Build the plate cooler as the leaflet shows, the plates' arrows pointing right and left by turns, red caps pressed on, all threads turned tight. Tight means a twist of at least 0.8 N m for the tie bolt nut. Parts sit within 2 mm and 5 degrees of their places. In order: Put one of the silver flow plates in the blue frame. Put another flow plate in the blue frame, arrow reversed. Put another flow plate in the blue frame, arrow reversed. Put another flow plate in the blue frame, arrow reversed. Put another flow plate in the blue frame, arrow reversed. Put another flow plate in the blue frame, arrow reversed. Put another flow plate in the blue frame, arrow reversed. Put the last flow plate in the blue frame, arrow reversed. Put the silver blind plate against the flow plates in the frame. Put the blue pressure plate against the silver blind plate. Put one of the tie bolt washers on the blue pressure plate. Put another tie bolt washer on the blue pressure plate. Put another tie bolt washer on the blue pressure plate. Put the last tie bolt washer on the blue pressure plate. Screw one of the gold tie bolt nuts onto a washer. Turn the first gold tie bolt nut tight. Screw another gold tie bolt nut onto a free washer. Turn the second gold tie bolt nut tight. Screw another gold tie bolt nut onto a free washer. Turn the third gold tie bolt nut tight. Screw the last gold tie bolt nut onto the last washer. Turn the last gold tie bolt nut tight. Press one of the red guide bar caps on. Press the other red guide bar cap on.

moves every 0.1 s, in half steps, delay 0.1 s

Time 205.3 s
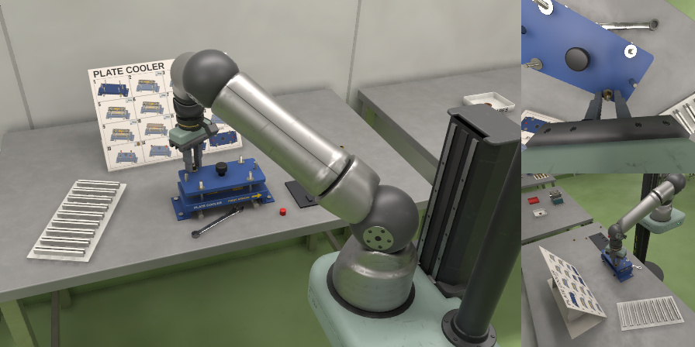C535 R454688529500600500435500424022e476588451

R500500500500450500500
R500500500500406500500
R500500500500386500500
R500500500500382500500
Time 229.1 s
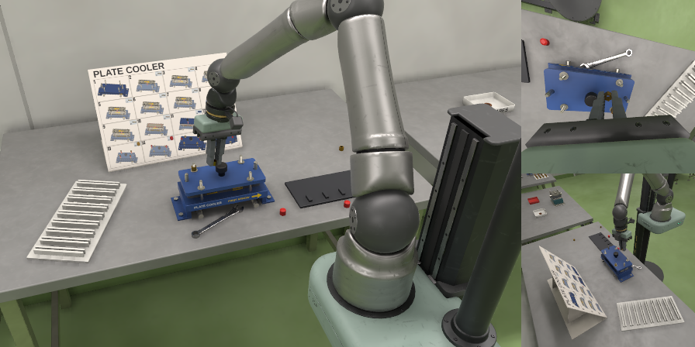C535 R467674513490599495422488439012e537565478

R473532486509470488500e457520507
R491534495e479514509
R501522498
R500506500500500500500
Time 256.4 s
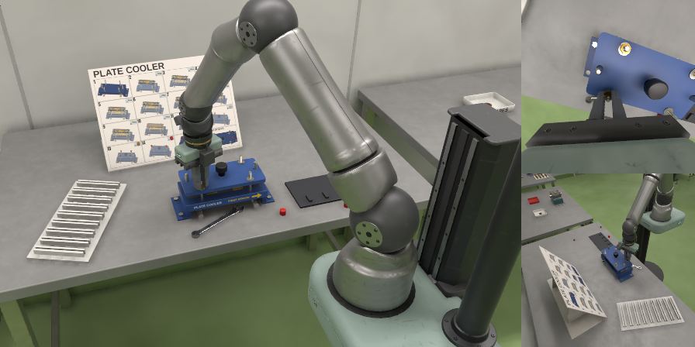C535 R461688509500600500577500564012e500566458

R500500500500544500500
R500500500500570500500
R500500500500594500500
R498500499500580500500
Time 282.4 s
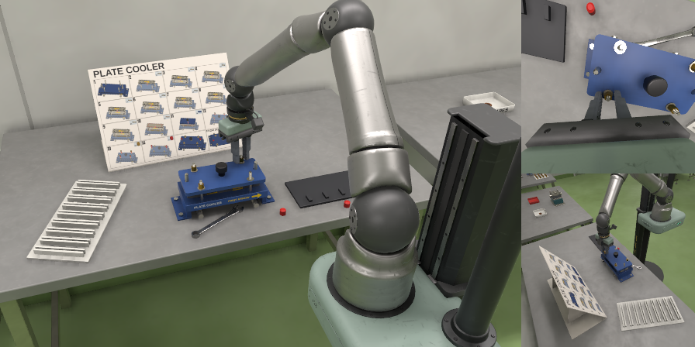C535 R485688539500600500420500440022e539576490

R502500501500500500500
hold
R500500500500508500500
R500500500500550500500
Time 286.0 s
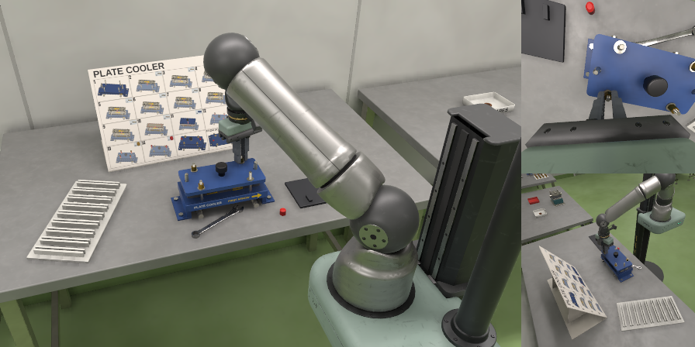C535 R485688539500600500420500440012e484584461

hold
hold
hold
R500500500500472500500
R502502501500426500500
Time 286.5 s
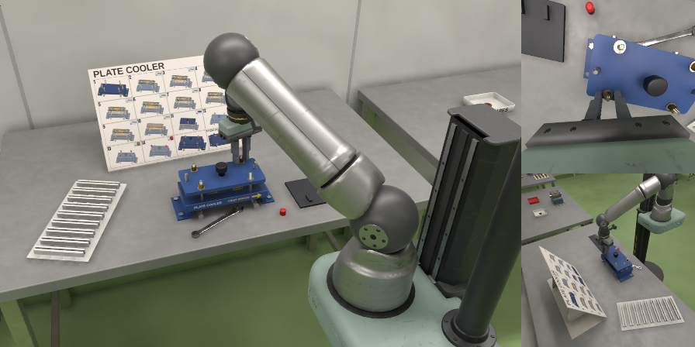C535 R485688539500600500420500440022e484584461

R502500501500394500500
R500500500500384500500
R501500498500384500500
R500500500500384500500
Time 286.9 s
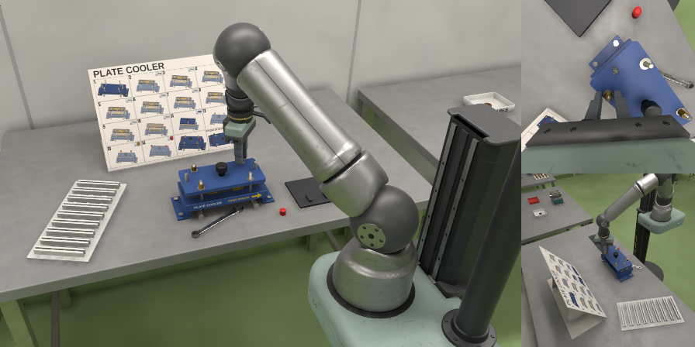C535 R485688539500600500478500402022e490580464

R500500500500384500500
R500500500500382500500
R500498500498382499500
R500498500498384499500
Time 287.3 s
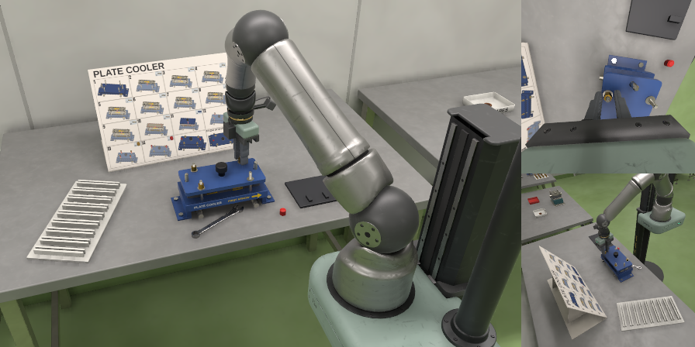C535 R485688539500600501563500422022e498575468

R500500500499384502500
R500500500499384502500
R500500500500384500500
R500500500500384500500
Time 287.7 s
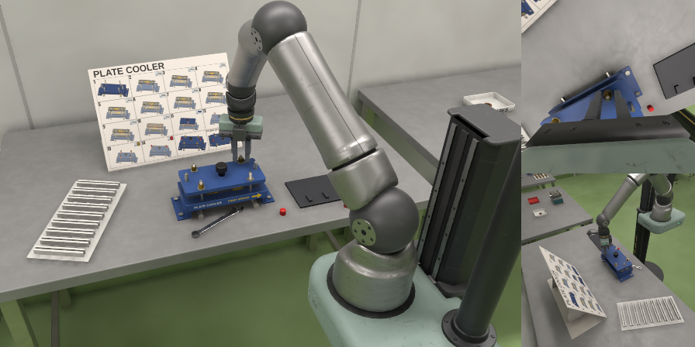C535 R485688539500600500600500501022e506573472

R500500500500384500500
R500500500500384500500
R500500500500384500500e541498522
R500500500500384500500
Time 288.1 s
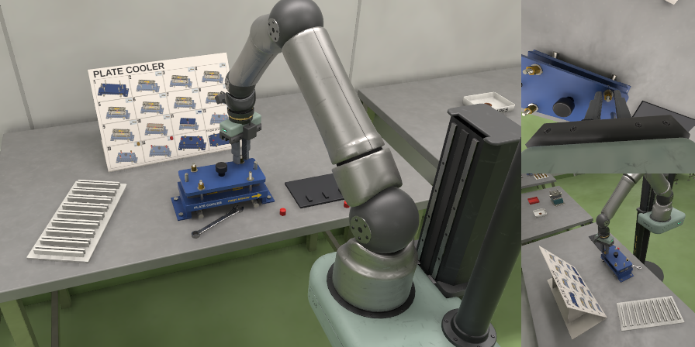C535 R485688539500600500562500579022e514572476

R500500500500384500500
R500500500500384500500
R500502500500384500500
R500502500500382500500
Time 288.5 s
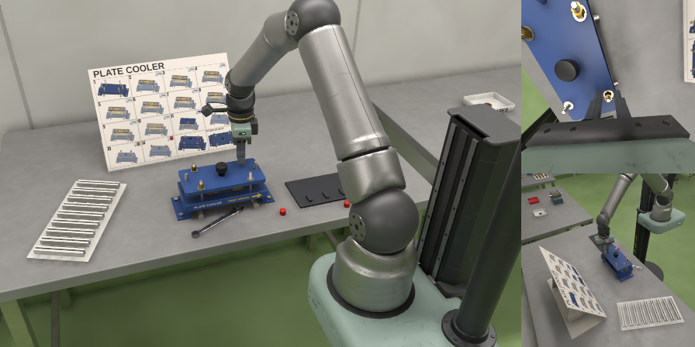C535 R485688539500600500477500597022e522572481

R500500500500382500500
R502500501500384500500
R500500500500384500500
R498500499500384500500
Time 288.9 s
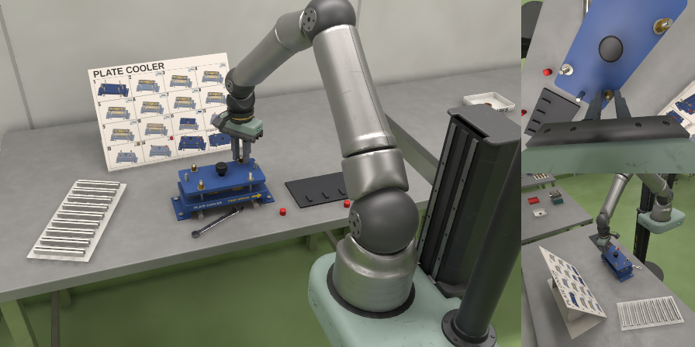C535 R485688540500600500410500543022e530573485

R500500500500384500500
R502500501500384500500
R500500500500410500500
R500500500498458499500
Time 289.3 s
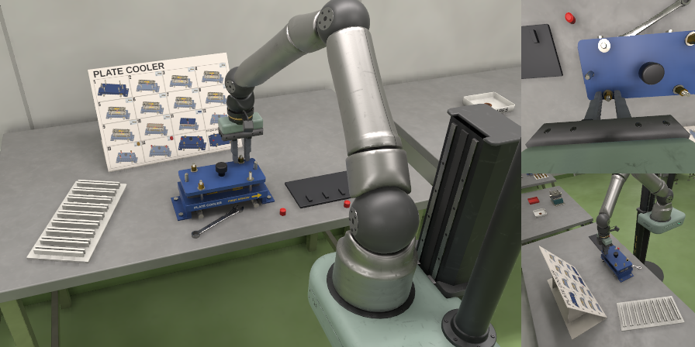C535 R485688540500600501410500456022e538576489

hold
R500500500
hold
R500500500500500500478
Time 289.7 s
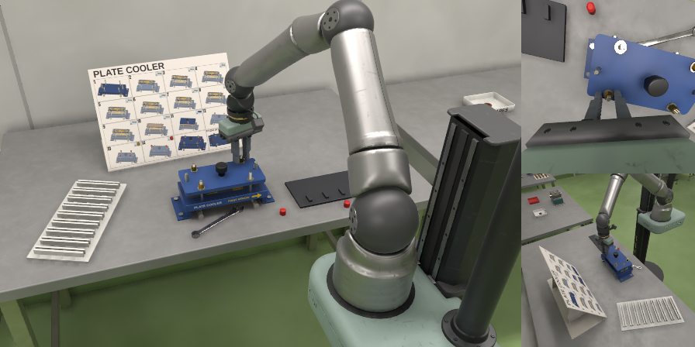C535 R485688540500600500420500440022e539577490

hold
R500500500
hold
R500500500502528501500
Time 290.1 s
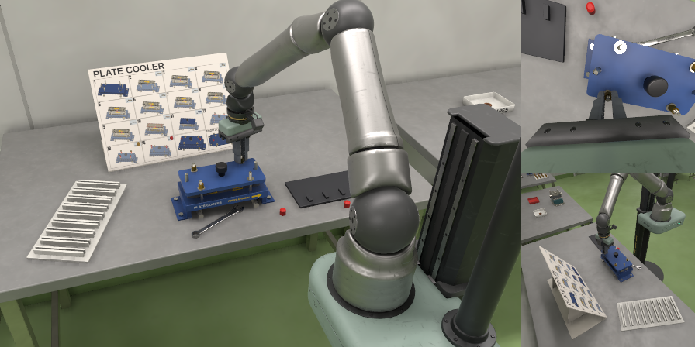C535 R485688539501600500420500440012e539577490

R500500500502574501500e486490491
R500500500500606500500
R500500500500616500500
R500500500500616500500
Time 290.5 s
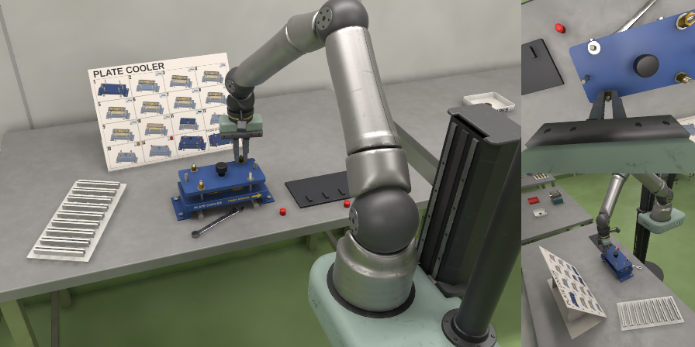C535 R485688539500600500400500496012e536575488

R500500500500616500500
R500500500500616500500
R500500500500616500500
R500500500500616500500
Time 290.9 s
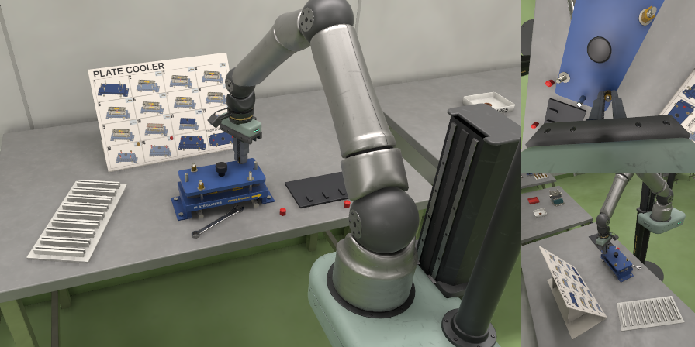C535 R485688539500600500434500575012e528573484

R500500500501618498500
R500500500501600498500
R500500500500566500500
R500500500500544500500
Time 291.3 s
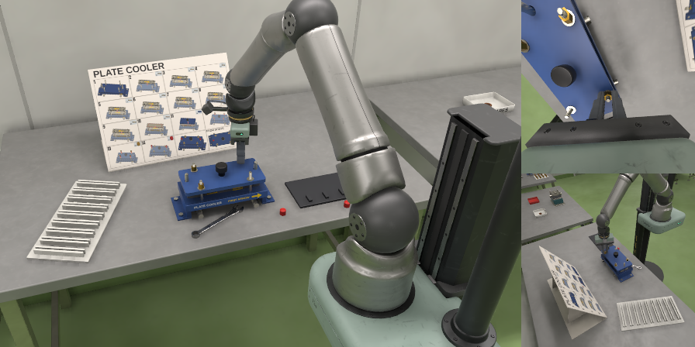C535 R485688539500600500508500600012e520572480

R500500500500538500500
R500500500500538500500
R500500500500538500500
R500500500500556500500
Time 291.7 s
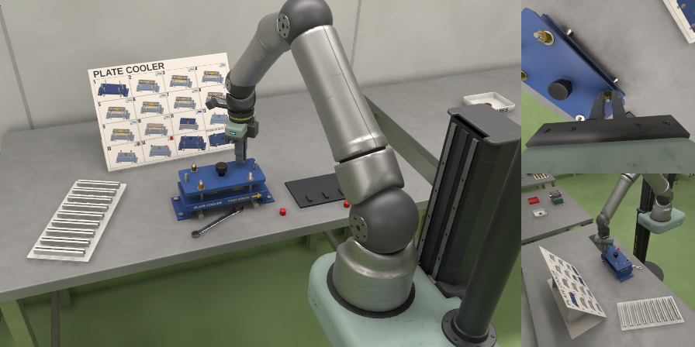C535 R485688539500600500537500593012e517571478

R500500500500588500500
R500500500501608498500
R500500500500616500500
R500500500500598500500
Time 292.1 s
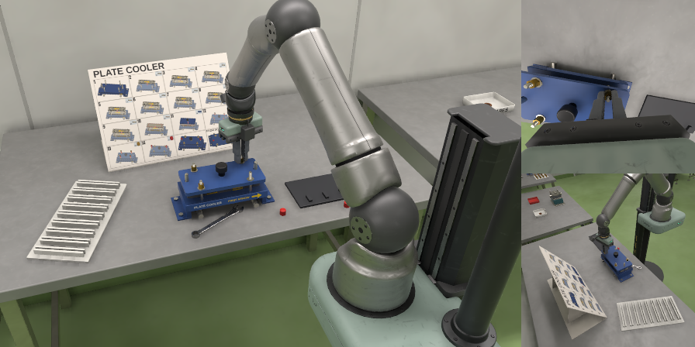C535 R485688539500600500588500548012e511572475

R500500500500566500500
R500500500500546500500
R500500500500540500500
R500500500500538500500
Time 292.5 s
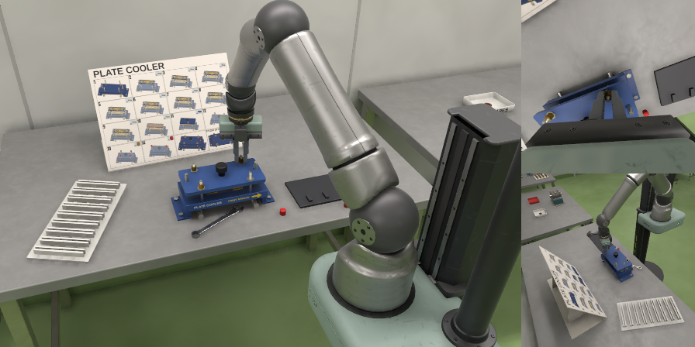C535 R485688539500600500600500499012e506573472

R500500500500538500500
R500500500500556500500
R500500500500588500500
R500500500500608500500
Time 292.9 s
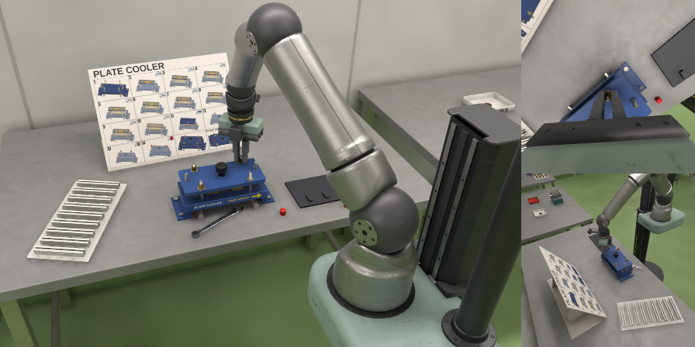C535 R485688539500600500591500460012e503574471

R500500500500614500500
R500500500500598500500
R500500500500566500500
R500500500500546500500
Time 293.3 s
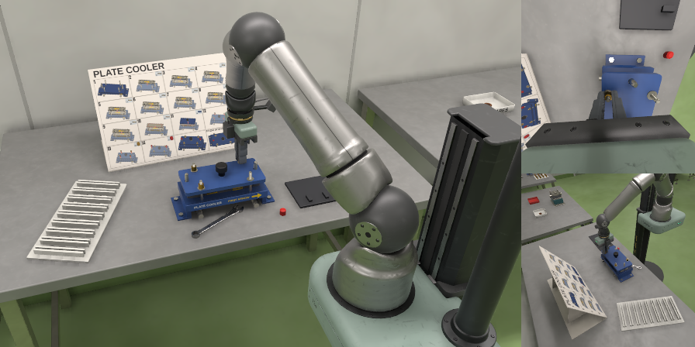C535 R485688539500600500537500407012e496577467

R500500500500540500500
R500500500500538500500
R500500500500538500500
R500500500500556500500
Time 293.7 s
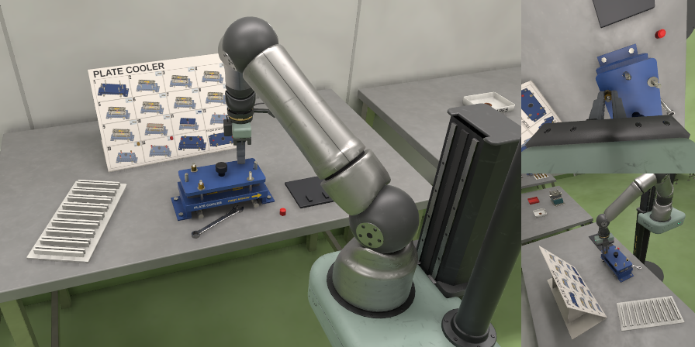C535 R485688539500600500507500400012e493578465

R500500500500586500500e480514490
R500500500500608500500
R500500500500616500500
R500500500500616500500
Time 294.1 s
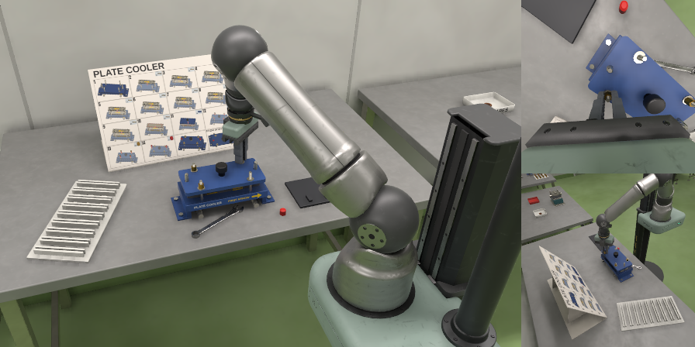C535 R485688539500600500442500418013e488581463

R500500500500470500500
hold
hold
hold
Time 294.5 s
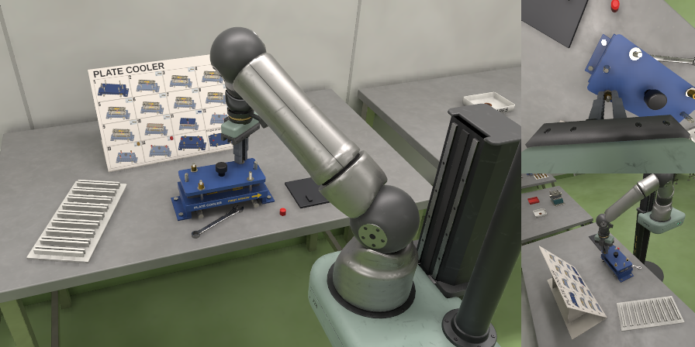C535 R485688539500600500444500417013e487582463

hold
R500500500500500500514
hold
hold
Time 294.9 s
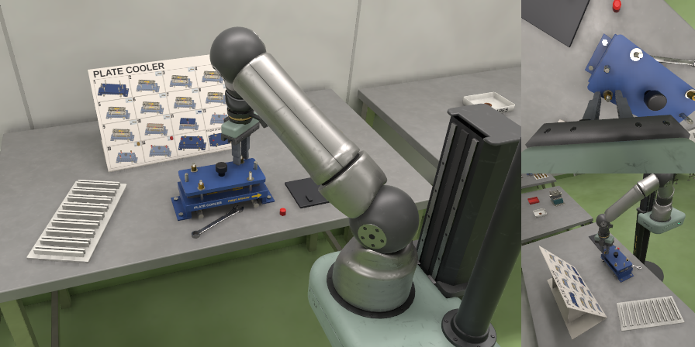C535 R485688539500600500444500417027e487582463

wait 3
R503472499
R511446498500496500500
R553448497500476500500
R596468494500454500500
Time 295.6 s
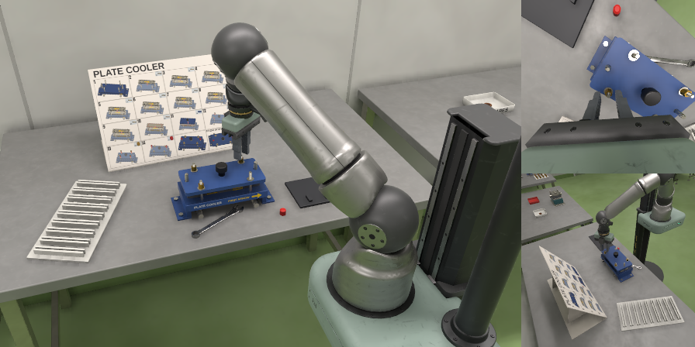C535 R486682539500600500445500416027e489579461

R621486493500444500500
R624498490500440500500
R624506490500440500500
R626510490498440499500
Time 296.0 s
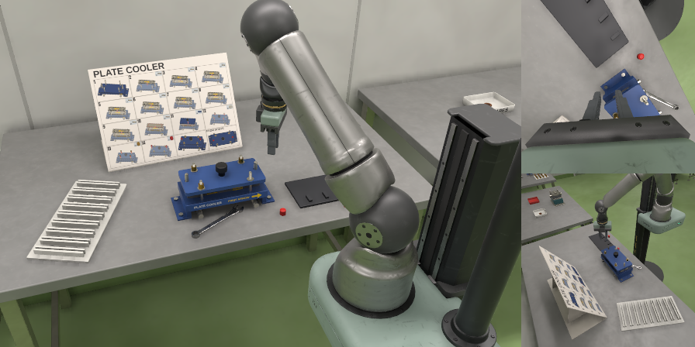C535 R510678537500600501482501402027e503568463

R626514490498440499500
R624518490500442500500
R624520490500442500500
R623520492500440500500
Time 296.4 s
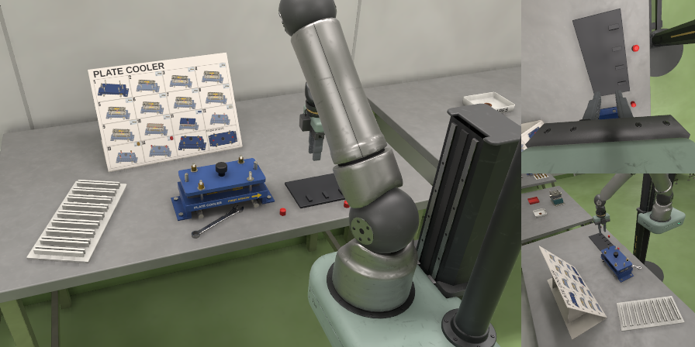C535 R538682535500600500527500404027e519563470

R623522492500440500500
R621526491500442500500
R621530491500442500500
R621532491500442500500
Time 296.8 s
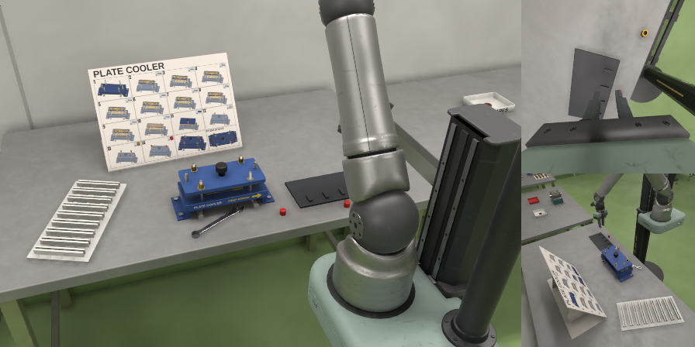C535 R565687533499600500566500425027e537563477

R617538491501444498500
R606542491501450498500
R579542494500462500500
R549538495500476500500
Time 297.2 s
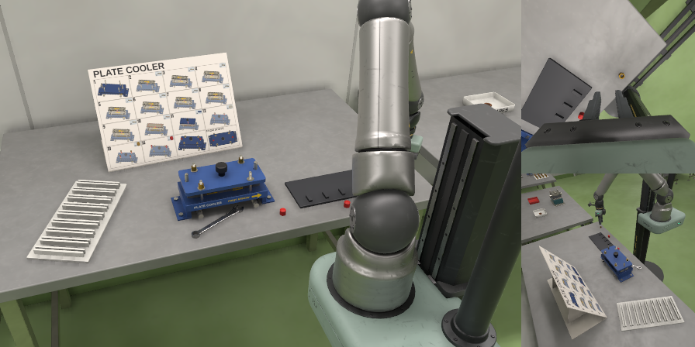C535 R591695531500600500591500459027e556568483

R522524500501488498500
hold
R501500498500500500500
hold
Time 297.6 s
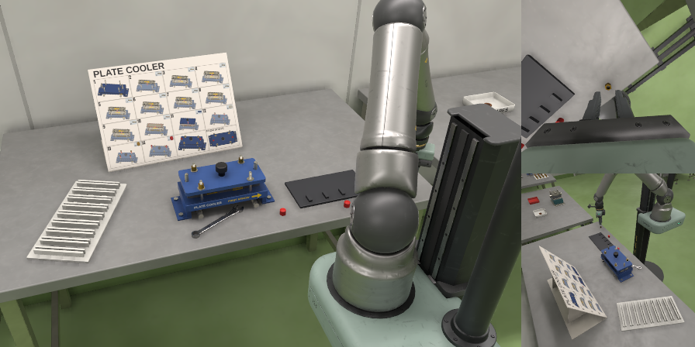C535 R598700530500600500595500470027e562572486

hold
hold
R501516503500490500500
R502534505500482500500
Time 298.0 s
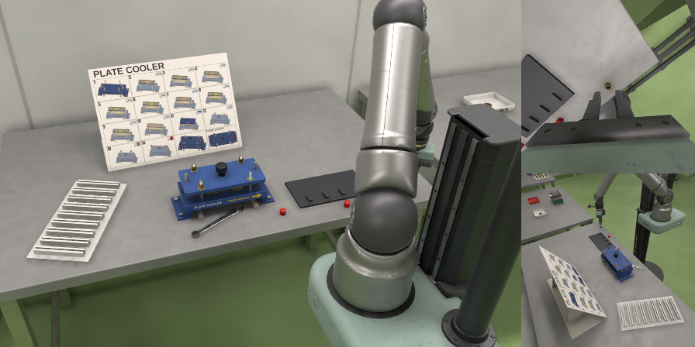C535 R598701530500600500596500470027e562572486

R502540505500484500500
R501534503
R500526500
R500520500500498500500
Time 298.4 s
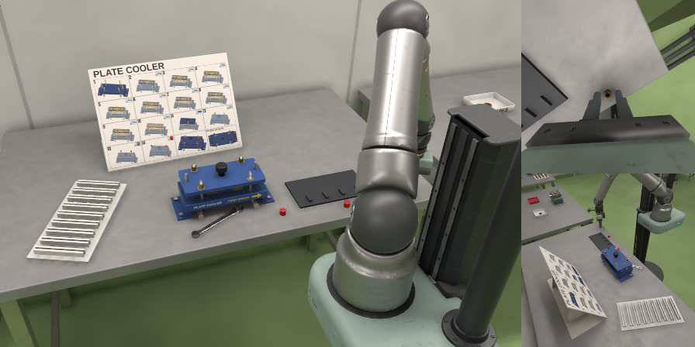C535 R598709531500600500598500479027e565576489

hold
R500502500
hold
hold
R500500500500500500474
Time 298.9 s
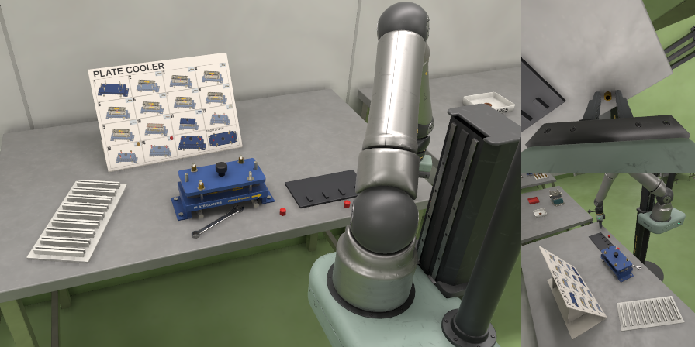C535 R598711531500600500598500480027e566578490

hold
hold
hold
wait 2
R494478500499496504500
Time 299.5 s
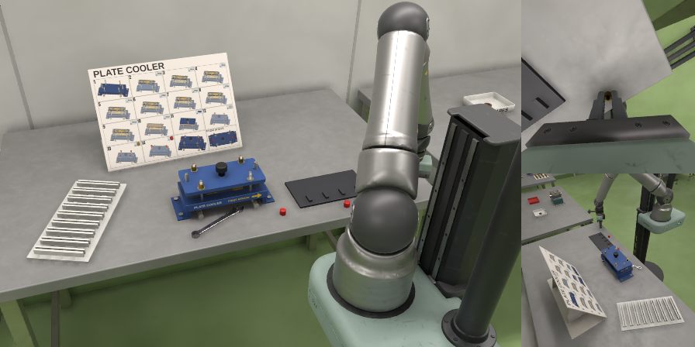C535 R598711531500600500598500480012e566578490

R484456498497486507500
R462450492491464518500
R442456490486444531500
R430460488488432538500
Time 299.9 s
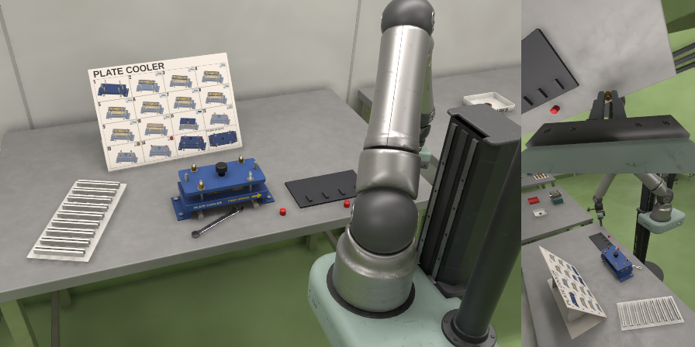C535 R592702530490599494600510500012e567573487

R421462487494426543500
R417464487501422543500
R417466487506422545500
R413466486514422546500
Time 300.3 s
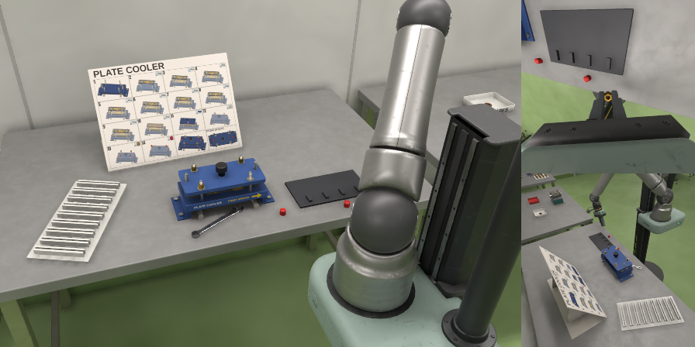C535 R575694527468592479576538552012e573572483

R411466487521420547500
R408468488528418545500e508498495
R406470489534418545500e500494494
R406470488540418541500e501492492
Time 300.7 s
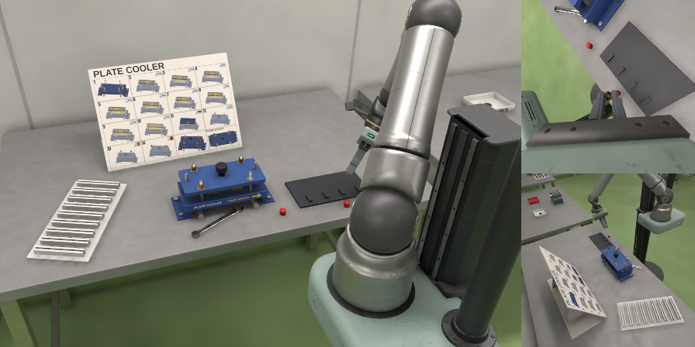C535 R555686525454583470516541590012e577571481

R406472488546418537500
R407476490550418532500
R407478490551416528500
R411480492552418522500e492488488
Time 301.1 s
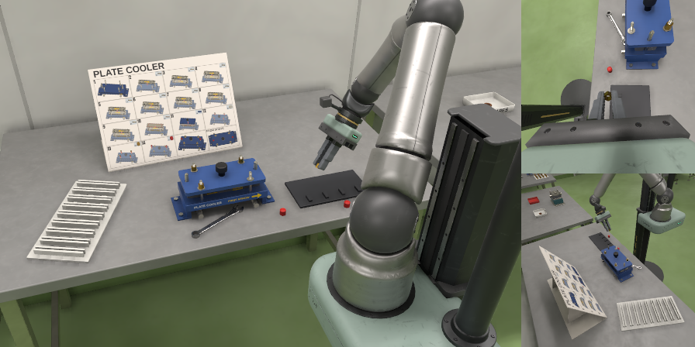C535 R534681522452582468449504586012e576569479

R415482493552420516500e487486489
R419484494552420509500e472482489
R422488496551420502500e459480491
R427492495547422495500e448480491
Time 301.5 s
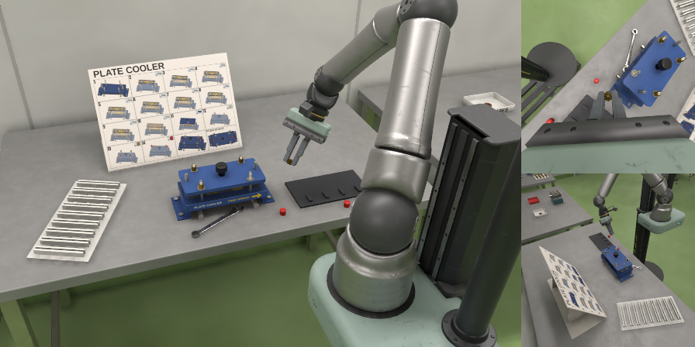C535 R515677521463589475410472534012e572565477

R431494495543422489500e450486496
R433496496539424483500e455494504
R439500498536428479500e445496504
R446506501528436477500
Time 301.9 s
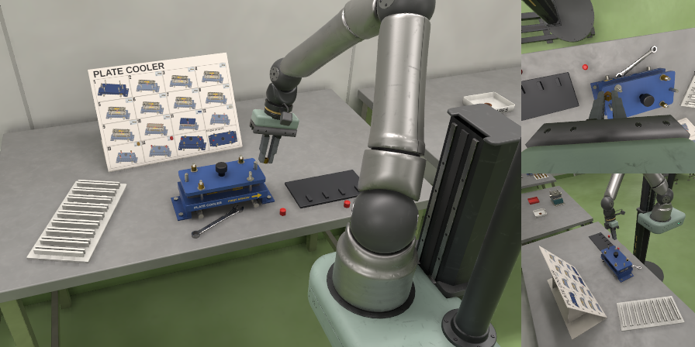C535 R500676520484598489407481469012e561562476

R457514501522446476500
R474526501514468486500
R491532501507488494500
R500520500
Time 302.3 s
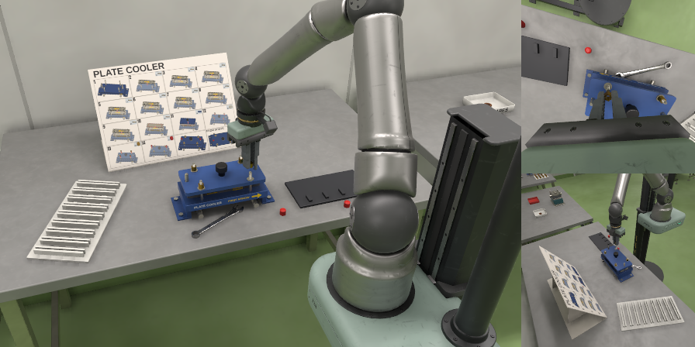C535 R492680520499600500421500438012e548563478

hold
R501500498500500500500
hold
hold
R500500500
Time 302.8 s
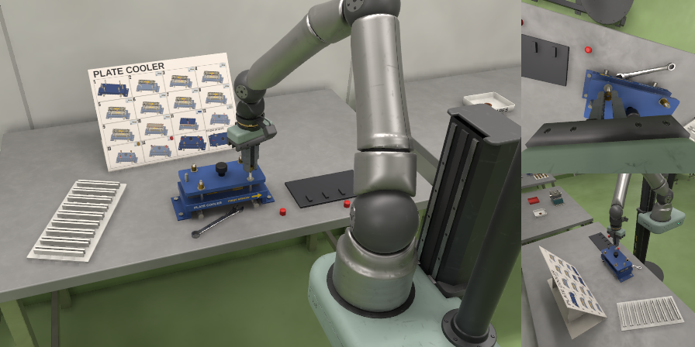C535 R492682520500600500421500438012e547564479

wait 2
R500502500
R500508500
R500512500
R500512500
R500510500
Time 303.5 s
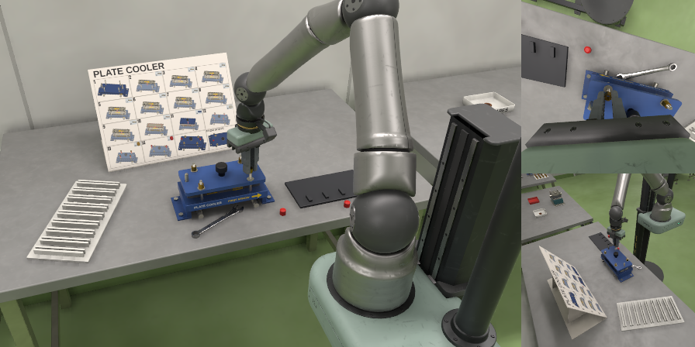C535 R492684520500600500421500438012e547565480

R500510500
R500510500
R500512500
R500512500
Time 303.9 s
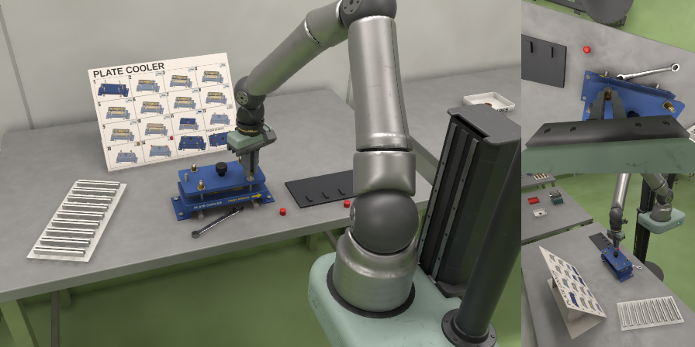C535 R492686520500600500421500438012e546566481

R500512500
R500508500
R500500500
hold
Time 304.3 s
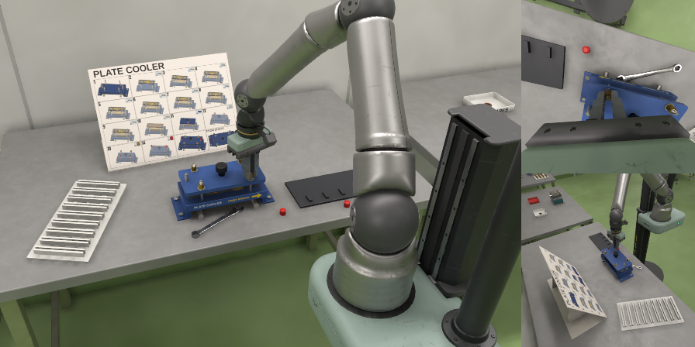C535 R492687520500600500421500438012e545567482

hold
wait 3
R500500500500550500500
R500500500500600500500
R500500500500614500500
